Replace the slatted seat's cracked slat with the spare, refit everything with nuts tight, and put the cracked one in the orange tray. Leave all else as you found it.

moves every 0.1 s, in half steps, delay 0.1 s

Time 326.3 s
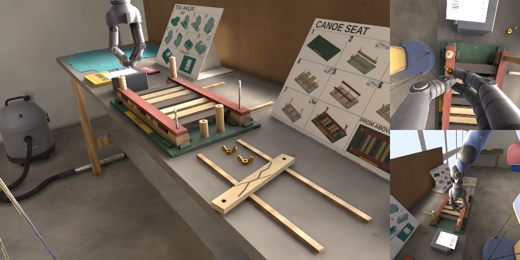C525 R441563528500600500591500541000t500492676i515505677m485501676e438404442

R511502544499600497500
R509504545501606498500e541542520
R508502543501608498500
R508502543501608498500
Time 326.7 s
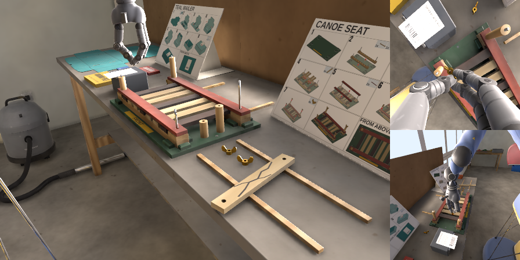C525 R444564536500600500597500477000t500492676i515505677m485501676e445410445

R509502545501610498500
R509504545500610500500e540552524
R511504546500612500500e535552526
R510504548499614497500
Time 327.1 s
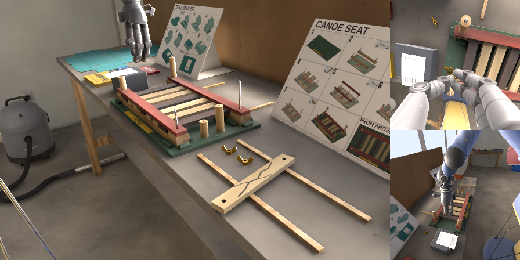C525 R446565547500600500543500410000t500492676i515505677m485501676e455422450

R508502547499614497500
R508502547501616498500
R511504546501614498500e529558530
R511504546500612500500e521558533
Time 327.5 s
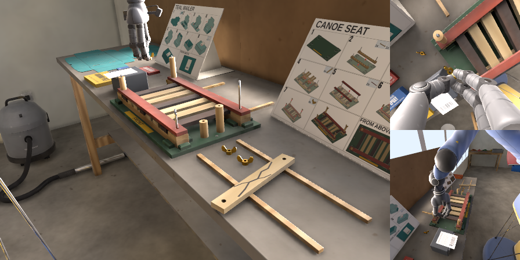C525 R449566556500600500462500407000t500492676i515505677m485501676e462434455

R508502547500612500500e518558534
R509504545499614497500
R509502545499614497500
R508504547501612498500
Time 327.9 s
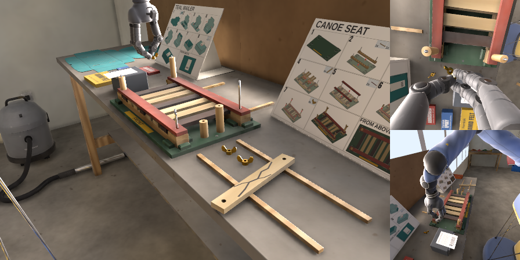C525 R452567566500600500407500464000t500492676i515505677m485501676e465446462

R511502546501614498500e506558537
R511504546499614497500e498554540
R509504545498614499500e495554541
R507504544500608500500e485534539
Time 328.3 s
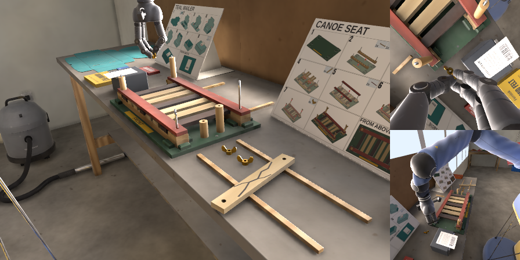C525 R454568575500600500410500544000t500492676i515505677m485501676e466457469

R509504539501598498500e470504535
R504516530501574498500e474504530
R503532519501548498500e492526523
R501552509501524498500e506544516
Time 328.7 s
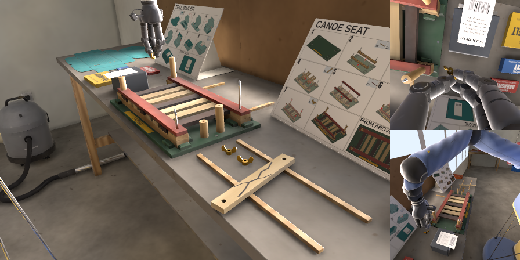C525 R456572582500600500447500585000t500492676i515505677m485501676e461459475

R501564503e512550514
R498570499e512548512
R496570498e513548510
R496566498500500500500e509546510
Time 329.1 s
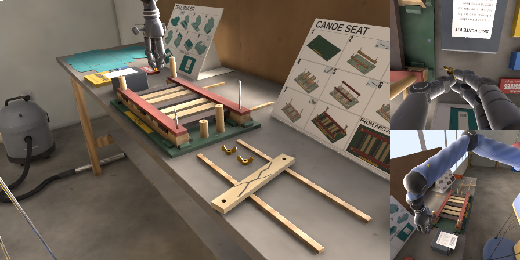C525 R456586583500600500450500587000t500492676i515505677m485501676e464468478

R496564498e511554509
R498548499e513552506
R496536498e508540506
R498518499
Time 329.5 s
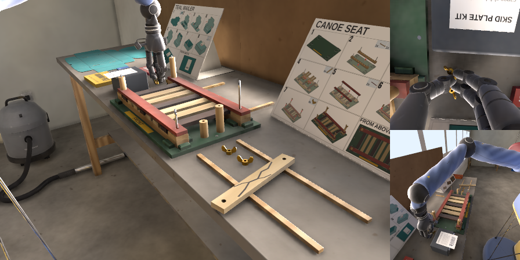C525 R456597582500600500450500587000t500492676i515505677m485501676e466477479

hold
hold
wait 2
Rt500510496i500489495m500493497
Rt500502499i500497499m500498499
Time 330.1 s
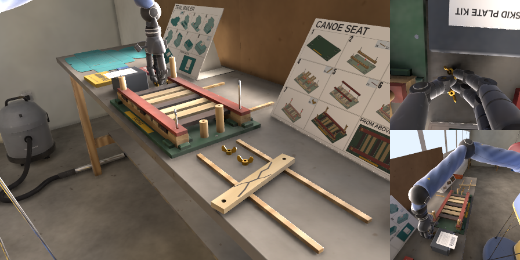C525 R456598582500600500450500587000t500492675i515505677m485501676e466478479

Rt500499500i500501500m500501500
Rt500498500i500502500m500502500
Rt500497500i500504500m500504500
Rt500494500i500507500m500507500
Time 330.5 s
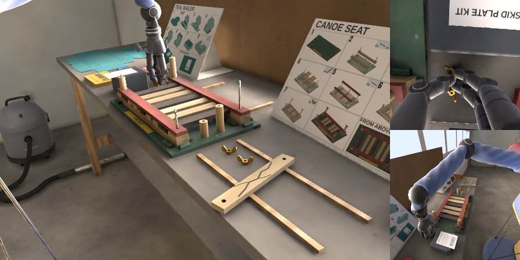C525 R456598582500600500450500587000t500490676i515507678m485503676e466478479

Rt500483500i500516499m500513500
R498494499t500478500i500519499m500519501
R498472499t500480500i500515500
R498446499t500492500i500507501m500510501
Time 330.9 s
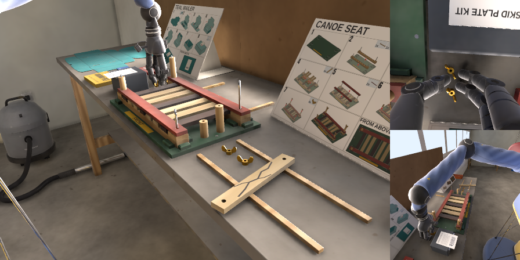C525 R456598582500600500450500587020t500475676i515520677m485515677e466478479

R498430499t500503501i500501501
R498426499t500507501i500499501
R500422500e488458493
R500426500e487460494
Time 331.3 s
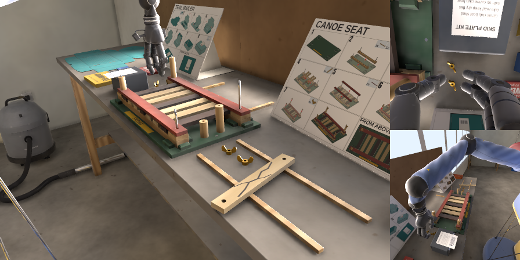C525 R456584582500600500450500587032t500471677i515526678m485525678e464468476

R498434499e486464496
R497452501e482466501
R497490501500500500500e487486505
R497528501e499514508
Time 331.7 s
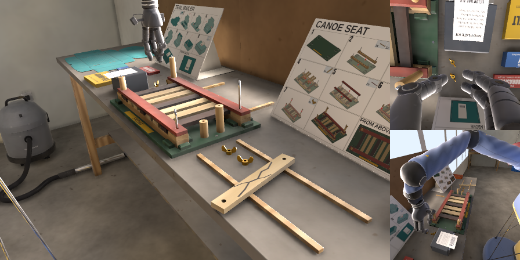C525 R456572583500600500450500587030t500473677i515526678m485525678e462460476

R498558499e509538510
R498566499
R496566498
R496554498
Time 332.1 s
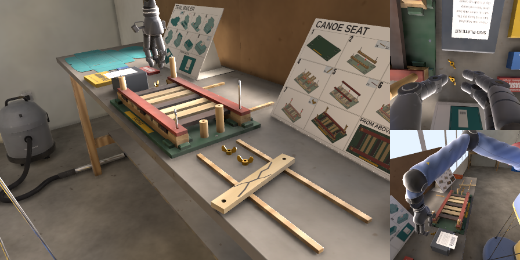C525 R456584583500600500450500587030t500473677i515526678m485525678e464468478

R496530498
R498508499
hold
hold
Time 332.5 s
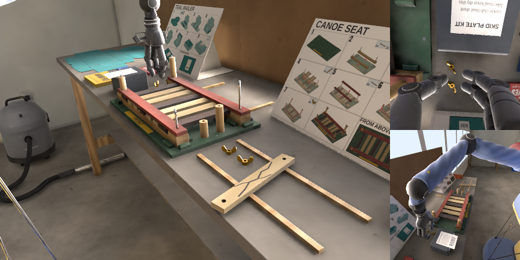C525 R456590583500600500450500587030t500473677i515526678m485525678e464471478

hold
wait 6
R498514495500508500500t500505500i500495500m500496501
R499532493500514500500
R499542493500512500500t500505500i500495500m500496500
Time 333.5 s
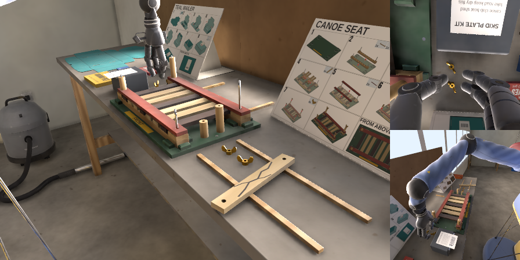C525 R456592582500600500453500588026t500475677i515523678m485523678e466474478

R499536497t500505500i500495500m500494500
R498520499t500505500i500495500m500494500
Rt500505500i500495500m500495500
Rt500505500i500495500m500495500
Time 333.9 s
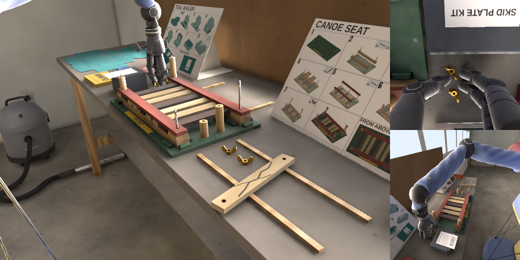C525 R456598582500600500457500590014t500481677i515517678m485517678e467477478

Rt500505500i500495500m500494500
Rt500505500i500495500
Rt500505500i500495500m500494500
Rt500505500i500495500m500494500
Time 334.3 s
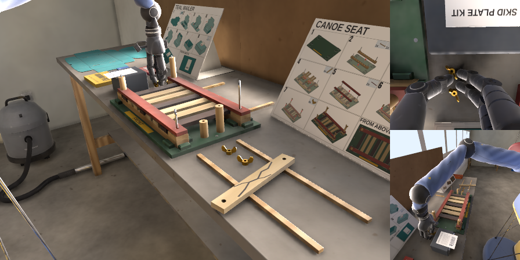C525 R456598581500600500457500590003t500486677i515512678m485512678e466477478

Rt500505500i500495500
Rt500507497i500494498m500495498
Rt500514493i500489495m500490495
Rt500518490i500485492m500487493
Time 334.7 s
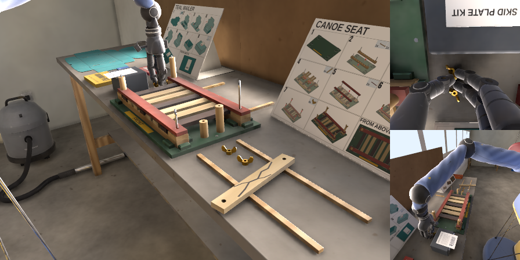C525 R456598582500600500457500590000t500491676i515508678m485506677e466477478

Ri500486493
Rt500515493
hold
hold
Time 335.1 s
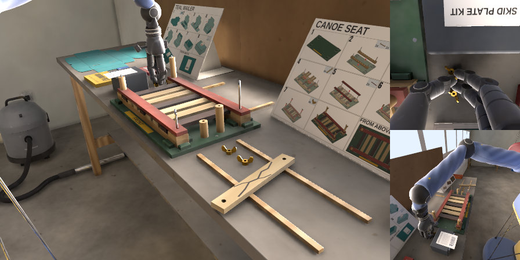C525 R456598582500600500457500590000t500493675i515507677m485503676e467477478

R498494499
R498474499e494482499
R498450499
R498432499
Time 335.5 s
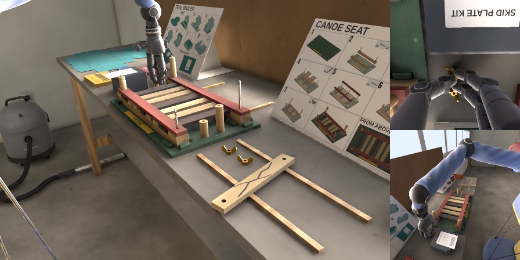C525 R456595582500600500457500590000t500493675i515507677m485503676e466473477

R498430499
R500430500
R499432497500496500500
R495442491500480500500e488458493
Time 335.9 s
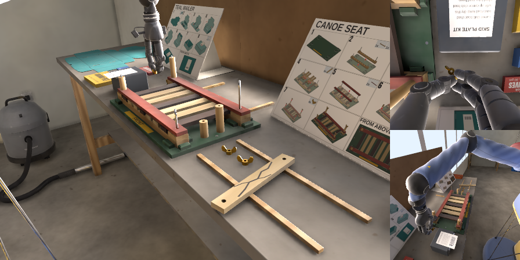C525 R456581581500600500457500590000t500493675i515507677m485503676e465465475

R492458483500458500500
R489474471500430500500
R488484462500408500500
R486490457497394501500e488446477
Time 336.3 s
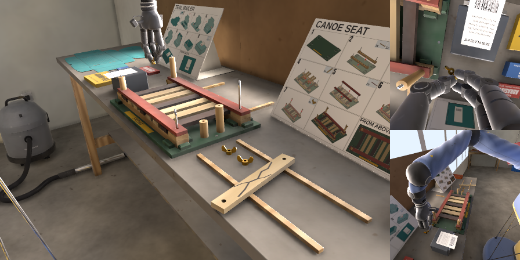C525 R455574577500600501426500568000t500493675i515507677m485503676e464455470

R487488455499390502500e484440476
R485488454500386500500
R485488454500386500500
R485488454500384500500e478442475
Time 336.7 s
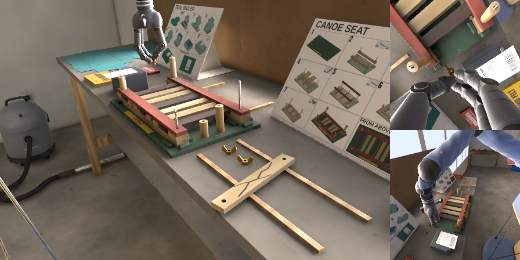C525 R452572568501600500400501494000t500493675i515507677m485503676e460442464

R485488454499388502500e475442476
R485486454499386502500e473442477
R485488454499386502500e470446478
R485488454500386500500e467448479
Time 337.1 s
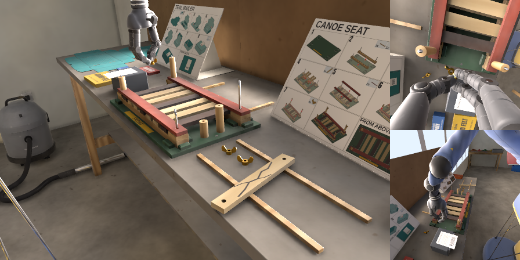C525 R450570560500600500429500429000t500493675i515507677m485503676e456432460

R484488456500386500500e463448480
R484486456499388502500e460448481
R484488456499388502500e460450483
R485488454500386500500e457452484
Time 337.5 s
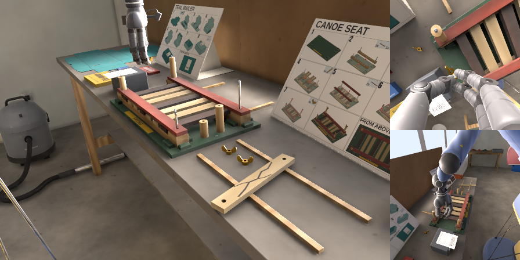C525 R447568549500600500513500401000t500493675i515507677m485503676e445417454

R484488456500386500500e454454485
R484488456499390502500e454458487
R486488457499390502500e453460488
R486488457499392502500e452462490
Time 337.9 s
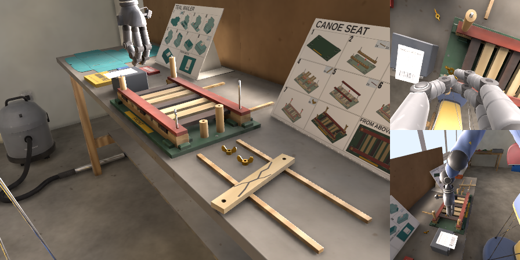C525 R444566541501600500575500434000t500493675i515507677m485503676e437409451

R485488459500392500500e452464490
R485488459500392500500e451466492
R485490459499394502500e453470493
R487494464499406502500t500514493i500485493e487484484
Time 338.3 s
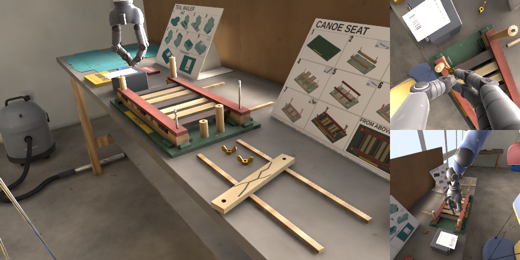C525 R442564532501600500600499506000t500493675i515507677m485503676e426401449

R489500469499422502500e536504472
R493514480500448500500e567522476
R496530489500470500500e569534491
R494526498e547530503
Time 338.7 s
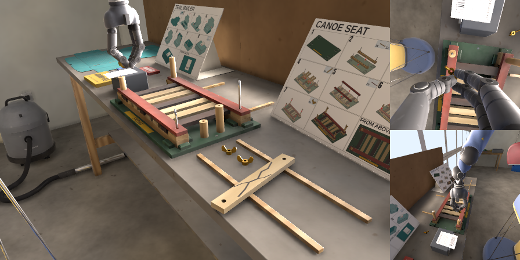C525 R440566525500600500579500561000t500493675i515507677m485503676e433402444

hold
hold
hold
R498498499500500500500
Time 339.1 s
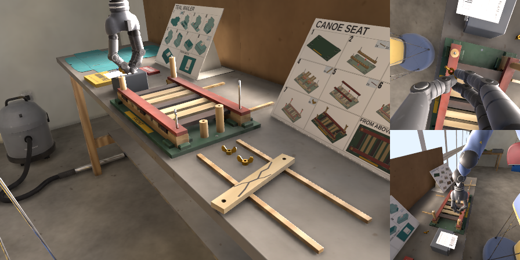C525 R439568525500600500578500563000t500493675i515507677m485503676e435403444

hold
hold
hold
hold
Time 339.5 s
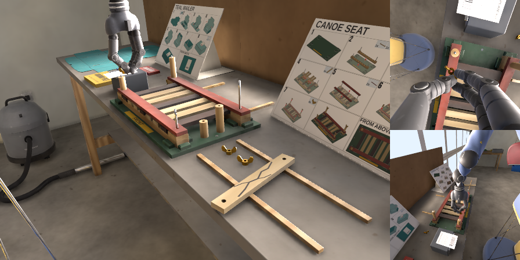C525 R440569525500600500578500563000t500493675i515507677m485503676e435403444

R497498501
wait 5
R497498503
hold
hold
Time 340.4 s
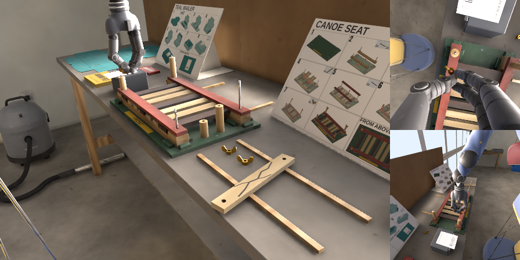C525 R439569525500600500578500563000t500493675i515507677m485503676e435403444

hold
R486498518503500499500
R475500533506498501500
R471500542509498499500
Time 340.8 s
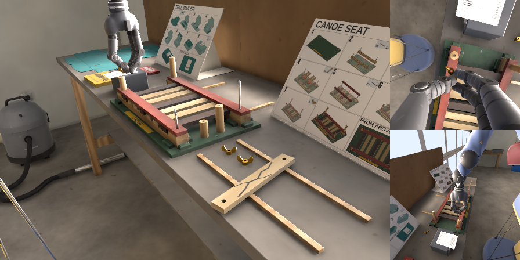C525 R437569528500600502578499563000t500493675i515507677m485503676e435404446

R475500537509500499500
R482500523
R492504508
R497506501502500501500
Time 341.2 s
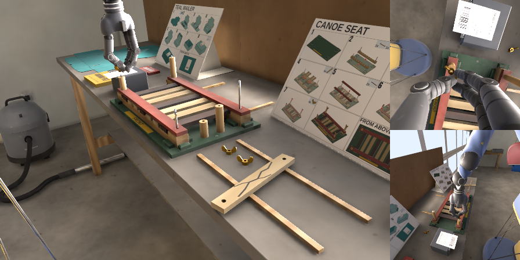C525 R434569534500600506578496563000t500493675i515507677m485503676e435405448

R498508499
R498510499
R496510500
R496510500
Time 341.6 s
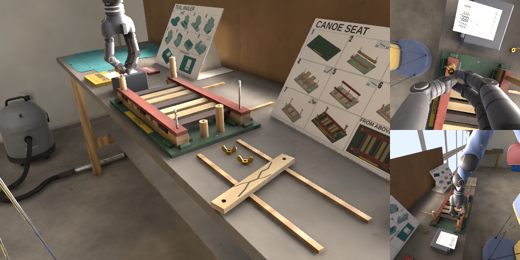C525 R434572533500600506578496563000t500493675i515507677m485503676e437407448

R497508501
hold
R497502501
R497500501
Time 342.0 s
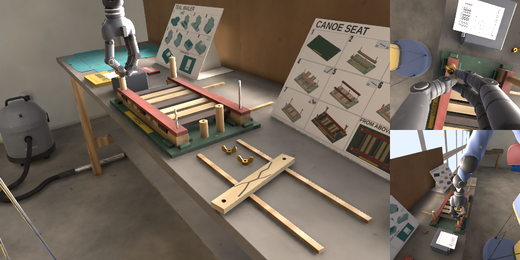C525 R434573533500600507578496563000t500493675i515507677m485503676e437407449

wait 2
R497492501498500499500
R497486501494500499500
R497482501494500499500
R497478501494500499500
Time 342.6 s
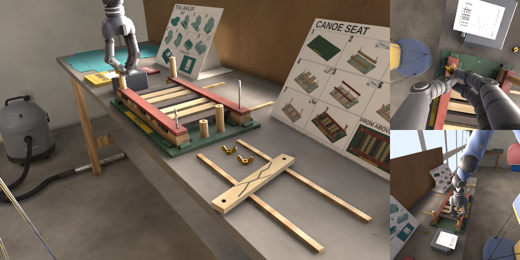C525 R434572533500600504578498563000t500493675i515507677m485503676e435407450

R501478498494500499500
R504484491494500499500i500484492
R511492479e499494493
R515496470e504494485
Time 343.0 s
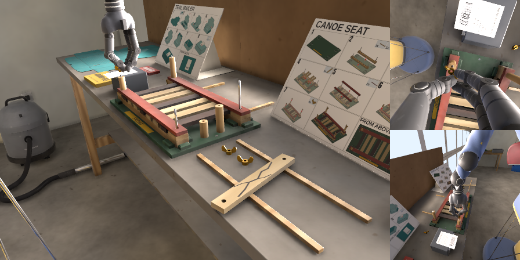C525 R435569532500600500578500563000t500493675i515507677m485503676e434405449

R517498466e511494481
R516498468
R511498481
R502498494
